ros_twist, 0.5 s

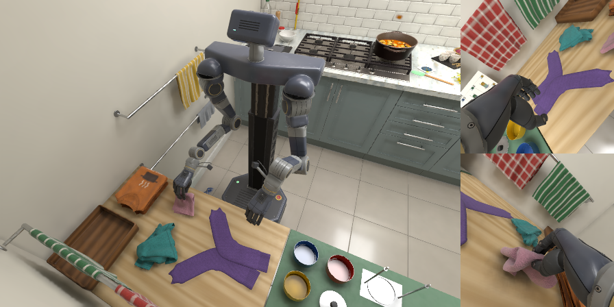R 493 -197 864, 46 1 -89, 89 1 46, 4, tips 11 34 124, 24 51 126, 4 55 127, -13 49 123, -28 49 110. L 487 200 1003, 1 0 -100, -95 32 -1, 47, tips 15 -16 124, 21 -78 125, 4 -78 125, -13 -78 122, -28 -80 109. Base. Camera 918 358 1899, -57 -34 -75, -45 89 -6

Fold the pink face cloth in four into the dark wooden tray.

right_twist: {linear: {x: 0.060, y: -0.024, z: 0.129}, angular: {x: 0.01, y: 0.05, z: 0.00}}
right_gripper: {position: 0.000}
right_thumb: {thumb_x: 0.000, thumb_y: 0.000, thumb_z: 0.000}
right_index: {index_x: 0.000, index_y: 0.000, index_z: 0.000}
right_middle: {middle_x: 0.000, middle_y: 0.000, middle_z: 0.000}
right_ring: {ring_x: 0.000, ring_y: 0.000, ring_z: 0.000}
right_little: {little_x: 0.000, little_y: 0.000, little_z: 0.000}
left_twist: {linear: {x: 0.000, y: 0.000, z: 0.000}, angular: {x: 0.00, y: 0.00, z: 0.00}}
left_gripper: {position: 0.047}
left_thumb: {thumb_x: 0.000, thumb_y: 0.000, thumb_z: 0.000}
left_index: {index_x: 0.000, index_y: 0.000, index_z: 0.000}
left_middle: {middle_x: 0.000, middle_y: 0.000, middle_z: 0.000}
left_ring: {ring_x: 0.000, ring_y: 0.000, ring_z: 0.000}
left_little: {little_x: 0.000, little_y: 0.000, little_z: 0.000}
cmd_vel: {linear: {x: 0.000, y: 0.000}, angular: {z: 0.000}}
